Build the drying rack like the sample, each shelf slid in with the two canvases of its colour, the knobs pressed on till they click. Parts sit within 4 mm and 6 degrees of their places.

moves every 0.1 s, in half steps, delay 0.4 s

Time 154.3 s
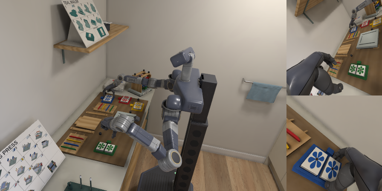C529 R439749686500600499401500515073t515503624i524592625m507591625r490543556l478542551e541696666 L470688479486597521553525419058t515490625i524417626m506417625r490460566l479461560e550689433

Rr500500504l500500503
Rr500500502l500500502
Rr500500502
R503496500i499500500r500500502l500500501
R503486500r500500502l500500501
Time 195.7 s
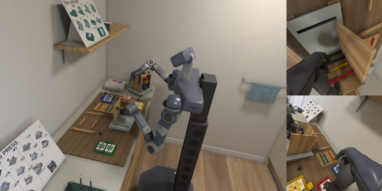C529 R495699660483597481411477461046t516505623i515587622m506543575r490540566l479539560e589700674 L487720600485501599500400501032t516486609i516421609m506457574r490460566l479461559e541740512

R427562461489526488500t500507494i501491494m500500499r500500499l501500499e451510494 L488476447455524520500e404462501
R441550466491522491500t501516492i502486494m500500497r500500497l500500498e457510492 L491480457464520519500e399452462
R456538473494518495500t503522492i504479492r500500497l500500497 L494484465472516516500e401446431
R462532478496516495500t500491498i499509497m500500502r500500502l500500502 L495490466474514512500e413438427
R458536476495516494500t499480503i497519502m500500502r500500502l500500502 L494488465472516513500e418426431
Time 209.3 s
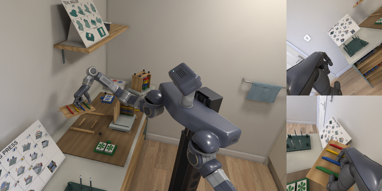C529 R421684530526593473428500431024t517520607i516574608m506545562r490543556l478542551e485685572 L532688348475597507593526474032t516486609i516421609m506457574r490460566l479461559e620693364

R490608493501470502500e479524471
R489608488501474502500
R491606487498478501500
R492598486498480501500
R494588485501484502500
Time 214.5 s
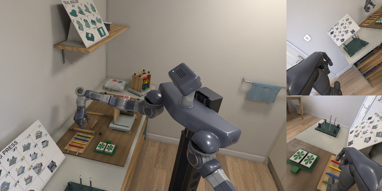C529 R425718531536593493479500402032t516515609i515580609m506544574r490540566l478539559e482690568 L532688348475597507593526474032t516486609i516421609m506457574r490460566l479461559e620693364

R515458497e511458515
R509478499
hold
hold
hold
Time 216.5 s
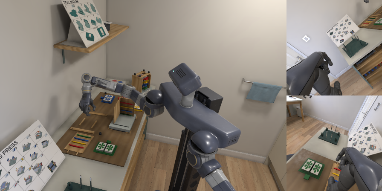C529 R434697534536593492477501403032t516515609i515580609m506544574r490540566l478539559e489674581 L529688350475596508592526471032t516486609i516421609m506457574r490460566l479461559e617693365

B473465427
B474466428
B475469433
B478472440
B482476450
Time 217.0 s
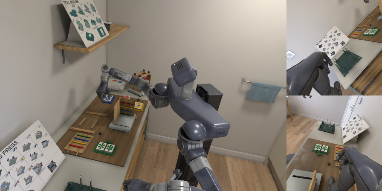C529 R454697584533593484455500411032t516515609i515580609m506544574r490540566l478539559e518674616 L505688384477597513583526451032t516486609i516421609m506457574r490460566l479461559e594693378

B487482462
B492489477
B497495490
B501495491
B504489481
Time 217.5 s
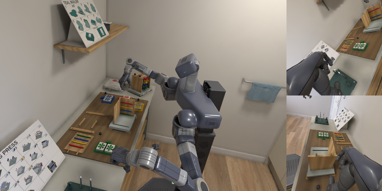C529 R489697633528593475434500425032t516515609i515580609m506544574r490540566l478539559e561674648 L488687427481597518568526432032t516486609i516421609m506457574r490460566l479461559e571693398

B505480466
B506472452
B507466441
B508461434
B509459430
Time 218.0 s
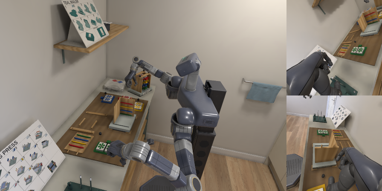C529 R497697642526593475429501429032t516515609i515580609m506544574r490540566l478539559e570674655 L482688436483596520564527428032t516486609i516421609m506457574r490460566l479461559e562693405

B509458427
B508459428
B507461432
B507466440
B506471449
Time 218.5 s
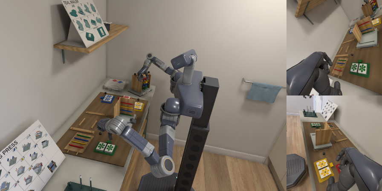C529 R527697683519593468414500448032t516515609i515580609m506544574r490540566l478539559e602674677 L462688486488597523544526414032t516486609i516421609m506457574r490460566l479461559e532693437

B505478461
B504486475
B502494489
hold
hold
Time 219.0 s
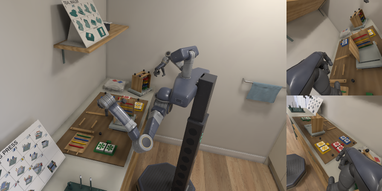C529 R561698711512593465405500468032t516515609i515580609m506544574r490540566l478539559e628674688 L456687533493597525525526407032t516486609i516421609m506457574r490460566l479461559e515693465

hold
hold
hold
R497494492504502505500 L490514493497502507500
R491488481510504510500 L476532480496506515500
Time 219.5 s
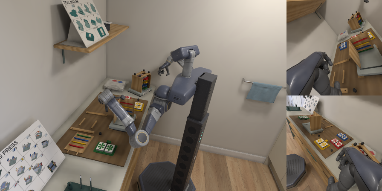C529 R568697715510593465404500472032t516515609i515580609m506544574r490540566l478539559e635674690 L455688541494597526521526406032t516486609i516421609m506457574r490460566l479461559e511693472

R488482469516506518500 L462550471495508524500
R483476463519508523500 L453562465492510530500
R481474460522508526500 L446570463489512533500e514532509
R479476461523508525500 L443574462489512535500e514530509
R481478464519508523500e533524471 L442576461489512535500
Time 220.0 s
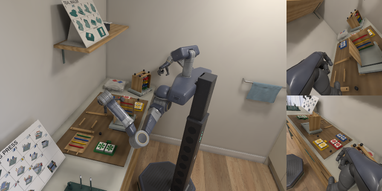C529 R567696713505595469404496474032t516515609i515580609m506544574r490540566l478539559e639677687 L451692540488596524516526405032t516486609i516421609m506457574r490460566l479461559e512697474

R485480469517508520500 L443576460489512535500
R490484475512506516500 L442576461490512537500
R493490483508504511500 L442576461488514538500
L442576461487514537500
L443574462489512535500e499520518
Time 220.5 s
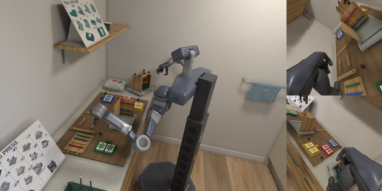C529 R561690705484598487404481478032t516515609i515580609m506544574r490540566l478539559e647683681 L437710531463591518500520402032t516486609i516421609m506457574r490460566l479461559e515705476

L450568465491510531500e497516517
L459560471492508526500e493514517
L474548482494506519500e493512515
L487534489
L496516495498502504500
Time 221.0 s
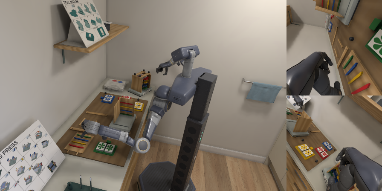C529 R558688702475597495405474480032t516515609i515580609m506544574r490540566l478539559e650686678 L418733519435574516482506402032t516486609i516421609m506457574r490460566l479461559e516714483

hold
hold
hold
hold
hold
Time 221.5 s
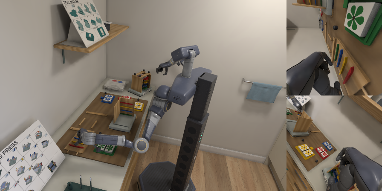C529 R558688702475597494405474480032t516515609i515580609m506544574r490540566l478539559e650686678 L412742515428567516478500402032t516486609i516421609m506457574r490460566l479461559e515716485

hold
L500498497
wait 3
L502524499
L503546498503498500500
L502546499
L502532499
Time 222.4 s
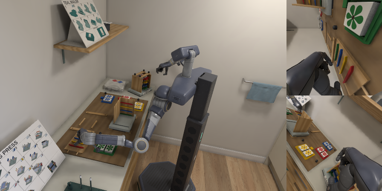C529 R558688702475597494405474480032t516515609i515580609m506544574r490540566l478539559e650686678 L412742515428567516478500402032t516486609i516421609m506457574r490460566l479461559e515716485

L502518499
L503512500
L503506500
Lt500499500i500499500
hold
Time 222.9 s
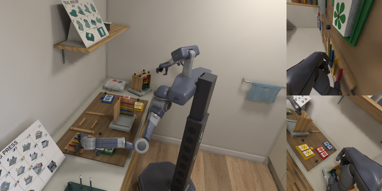C529 R558688702475597494405474480032t516515609i515580609m506544574r490540566l478539559e650686678 L412752515427567516479501402032t516486609i516421609m506457574r490460566l479461559e516719488

Lt502496498i501503499
Lt502495498i501504499
Li501504499
Lt502495500i500498500
Lt501497500
Lt501493498i501509497m500500499r500500499l500500499
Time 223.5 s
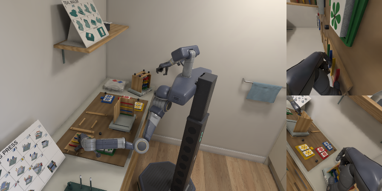C529 R558688702475597494405474480032t516515609i515580609m506544574r490540566l478539559e650686678 L412752515427567516479501402030t515485608i516422609m506457574r490460566l479461559e516719488

Lt502486496i503519493m500500497r500500497l500500497
Lt503479493i505524489l501500497
Li504522490m500500497r500500497
Lt502478493m500500497r500500497l501499498
Li503522490m500500497l500500498
Lm500500497r500500497l500500498
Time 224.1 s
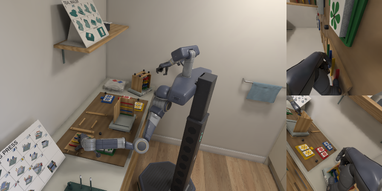C529 R558688702475597494405474480032t516515609i515580609m506544574r490540566l478539559e650686678 L412752515427567516479501402024t516480606i516426607m506457572r490460564l479461557e516719489

Lt503478492m500500497l500500498
Lm500500497r500499497l500499498
L502500499
L502488499m500499498r500499498l500499498
L503472500
L506448505t501482494i502519492m500499498r499499498l500499499e503486483
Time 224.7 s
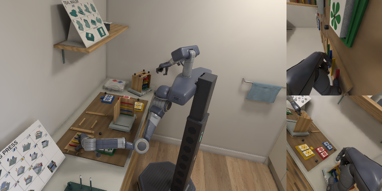C529 R558688702475597494405474480032t516515609i515580609m506544574r490540566l478539559e650686678 L412752515427567516479501402023t516479607i517426608m506457567r490460559l479460554e516719489

L517436513m500499498l500499499
L536448533t501480493i503520491r500499499
L557470555t502478492i504522490r500499500
R502500499 L565480566e550534511
L565484566t502478491e546532516
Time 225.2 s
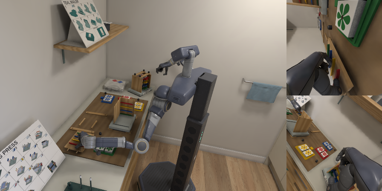C529 R558688702475597494405475480032t516515609i515580609m506544574r490540566l478539559e650686678 L412747516428567516479500402024t516479607i517426608m506455564r490458556l478459551e516718487

L561486560e537538535
L553488553e528544552
L541490539e519538550
L530492528e512528541
L517496513e505514524
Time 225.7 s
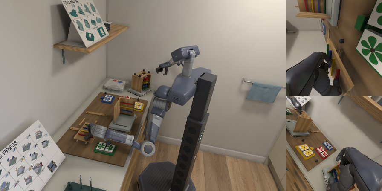C529 R558688701475597494405474480032t516515609i515580609m506544574r490540566l478539559e650686678 L428738531427567516479500402024t517479607i516426608m506455562r490457556l478458551e529726491

L505498504
hold
hold
hold
hold
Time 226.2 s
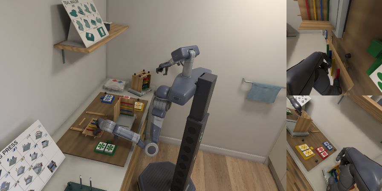C529 R558688702475597494405474480032t516515609i515580609m506544574r490540566l478539559e650686678 L436736539427567516479500402024t517479607i516426608m506455562r490457556l478458551e532733499

L502500499
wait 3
R502494499 L502496499
R502482499e500482500 L502482499e500484500
R503466498e500466500 L502466499e500466500
R503454498e500456500 L503452498e499456498
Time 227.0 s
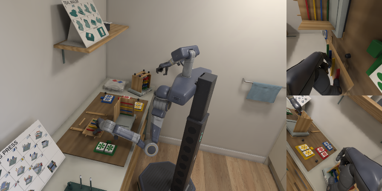C529 R558688701475597494405474480032t516515609i515580609m506544574r490540566l478539559e650686678 L436736539427567516479500402024t517479607i516426608m506455562r490457556l478458551e532733499

R503448498e500454503 L503448498e495456496
R502452499e498456504 L500452497t500478491e495458496
R499462498e498462501 L500460500e498460501
R500462497e500462500 L502460499e501460502
R502460499e500460500 L502460499e501460502
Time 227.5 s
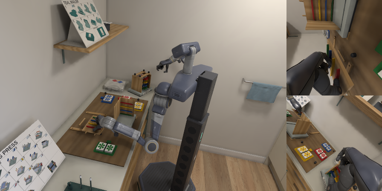C529 R559678701475597494405474480032t516515609i515580609m506544574r490540566l478539559e650677678 L436727539427567516479500402024t517479607i516426608m506455562r490457556l478458551e532724499

R503468498e500466497 L502468499e504462505
R503484498e500480497 Le504476505
R502496499
hold
hold
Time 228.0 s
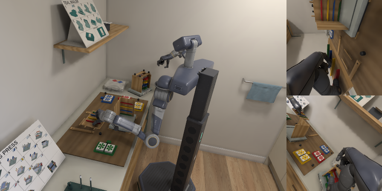C529 R558668701475597494405474480032t516515609i515580609m506544574r490540566l478539559e650666678 L436717540427567516479500402024t516479607i516425608m506455562r490457556l478458551e532713499

hold
L503496498
B500500504
B499498512
B499495522
B499493531
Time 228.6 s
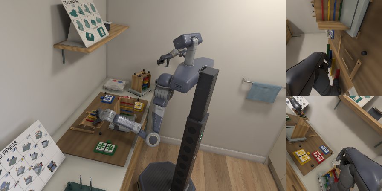C529 R558668702475597494405474480032t516515609i515580609m506544574r490540566l478539559e650666678 L436717540427567516479500402024t516479607i516425608m506455562r490457556l478458551e532713500

B499492539
B499491547
B499489555
B499487562
B499486567
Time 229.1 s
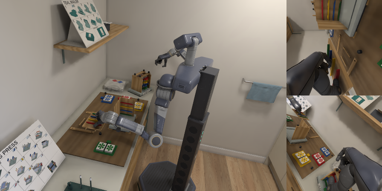C529 R550668700476597492407474473032t516515609i515580609m506544574r490540566l478539559e641666685 L440716529426567511486500401024t516479607i516425608m506455562r490457556l478458551e541713496

B499485572
B499485576
B499484579
B499484580
B499483580
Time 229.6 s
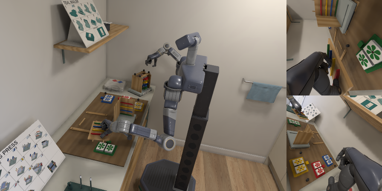C529 R527668694478597488414474455032t516515609i515580609m506544574r490540566l478539559e622665696 L454716505426567496506501400024t515479607i516425608m506455562r490457556l478458551e558713493

B499484580
B499484579
B498485576
B498485572
B499486568
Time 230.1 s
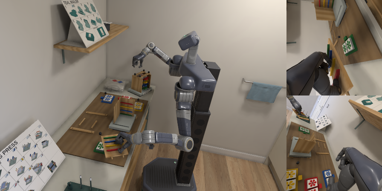C529 R495668675483597481434475430032t516515609i515580609m506544574r490540566l478539559e579665708 L487716472431567472538501408024t515479607i516425608m506455562r490457556l478458551e591713495

B499487562
B499489555
B499490548
B499492540
B499494531
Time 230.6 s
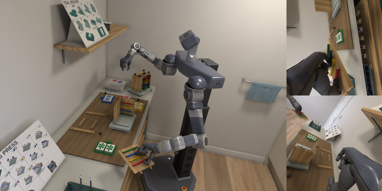C529 R475668653488597477454474415032t516515609i515580609m506544574r490540566l478539559e552665707 L518716455440567455560501420024t515479607i516425608m506455562r490457556l478458551e611713502

B500496522
B500497513
hold
hold
hold
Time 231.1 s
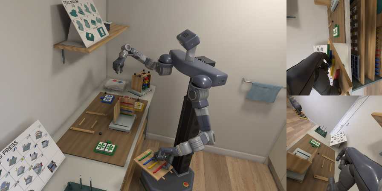C529 R465668636492597476469475408032t516515609i515580609m506544574r490540566l478539559e532665703 L541716448449567446573500432024t515479607i516425608m506455562r490457556l478458551e625713511

hold
hold
hold
L495488516500506493500
L483478535497514485500
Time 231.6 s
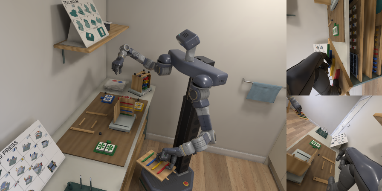C529 R464668634493597476471474408032t516515609i515580609m506544574r490540566l478539559e529665702 L544716448450567445575500433024t515479607i516425608m506455562r490457556l478458551e627713512

L470474557494524475500
L460478574493530466500
L453482586489532464500
L451486590485534466500e470454425
L451488592485534469500e457452427
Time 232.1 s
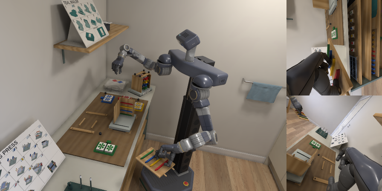C529 R464668634493597475471474408032t516515609i515580609m506544574r490540566l478539559e529665702 L542714453452570447569494428024t515479607i516425608m506455562r490457556l478458551e627711509

L451488592484532472500e439454433
L451490592482530476500e424456444
L451492592480530480500e414458453
L452494594478530484500
L455494595476530488500
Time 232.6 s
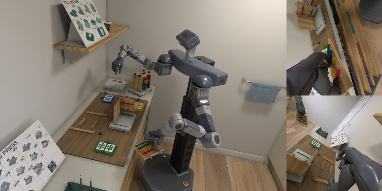C529 R464668634493597476471474408032t516515609i515580609m506544574r490540566l478539559e529665702 L529710476461578451538465414024t515479607i516425608m506455562r490457556l478458551e621700490

L454494593475528493500
L454496593475528496500
L454496593473528500500
L455496595472528503500
L457498593470528507500
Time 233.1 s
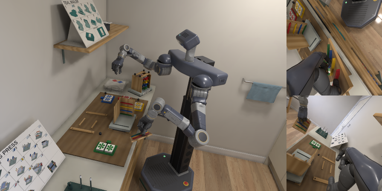C529 R463668634493597476471474408032t516515609i515580609m506544574r490540566l478539559e529665702 L515708502460574446506443418024t515479607i516425608m506455562r490457556l478458551e597689478

L457498593469528512500e403464541
L457498591469528518500
L457498591468530521500
L459498589468530524500
L459498587469528525500
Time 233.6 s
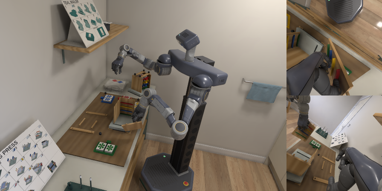C529 R463668634493597476471474408032t516515609i515580609m506544574r490540566l478539559e529665702 L501707527444557440488422438024t515479607i516425608m506455562r490457556l478458551e568680483

L462504580472526526500
L467510566478522524500
L476514545488512514500
L484518526496506505500
L494512512
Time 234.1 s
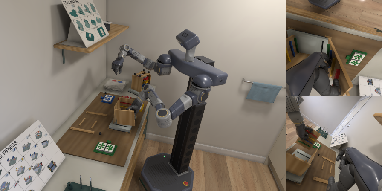C529 R463668634493597475471474408032t516515609i515580609m506544574r490540566l478539559e529665702 L486706554418521446495405470024t515479607i516425608m506455562r490457556l478458551e543672503

hold
hold
hold
hold
hold
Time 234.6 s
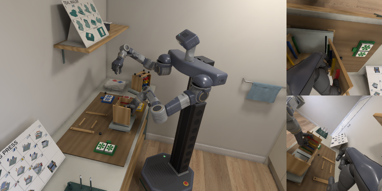C529 R463668634493597475471474408032t516515609i515580609m506544574r490540566l478539559e529665702 L481709561414512451500403476024t515479607i516425608m506455562r490457556l478458551e540673509

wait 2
L502512513501496504500
L500526527501494509500
L501528522503496508500
L502520506502498503500
L502512496
L504510495
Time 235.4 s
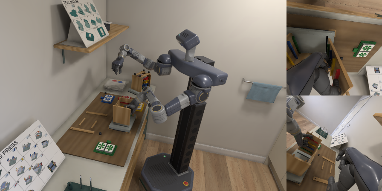C529 R464668634493597475471474408032t516515609i515580609m506544574r490540566l478539559e529665702 L481712564415510449504403476024t515479607i516425608m506455562r490457556l478458551e539675513

L505506494498500501500
L506502498496500501500
L508502511487500502500
L512502523476500505500
L513504528475500506500
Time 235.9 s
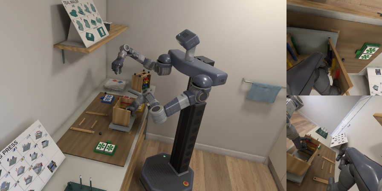C529 R463668634493597475471474408032t516515609i515580609m506544574r490540566l478539559e529665702 L481716564415509448505403475024t515479607i516425608m506455562r490457556l478458551e540677513

L512506526476500505500
L509506519482500503500
L505504511488500501500
L501504504494500495500
L497504502497500492500e495492511
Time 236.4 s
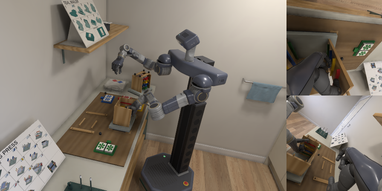C529 R463668634493597475471474408032t516515609i515580609m506544574r490540566l478539559e529665702 L483717569415498447509401491024t516479607i516425608m506455562r490457556l478458551e537677522

L497502502
hold
hold
L503498498
L503500498500500497500
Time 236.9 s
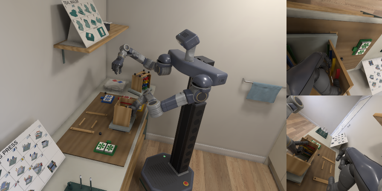C529 R463668634493597475471474408032t516515609i515580609m506544574r490540566l478539559e529665702 L482718572415495448506400499024t516479607i516425608m506455562r490457556l478458551e535676529

L499504498499500496500
L496508501498500494500
L496510501498500494500
L496510501499500496500
L497508500
L500504500t500478490i504523491
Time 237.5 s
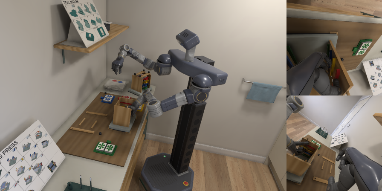C529 R463668634493597475471474408032t516515609i515580609m506544574r490540566l478539559e530665702 L482719572415497448504400499024t516479607i516425608m506455562r490457556l478458551e535676529

hold
hold
hold
L503500498t500489496i502513497
Lt501500500i500501500
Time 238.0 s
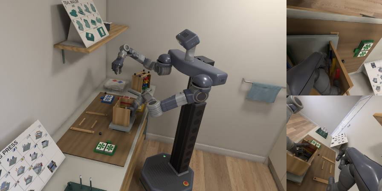C529 R463668634493597475471474408032t516515609i515580609m506544574r490540566l478539559e529665702 L480722572415499448501400500024t516479607i516425608m506455562r490457556l478458551e535677530

Lt500502500i500499500
Lt500503500i500497500
Lt498503500i499496500
Lt498505501i499495502m500501503r500501502l500501501
Lt500504501m500502507r500503503l501502505
L502500499i499495503m500501508r500502506l500501504
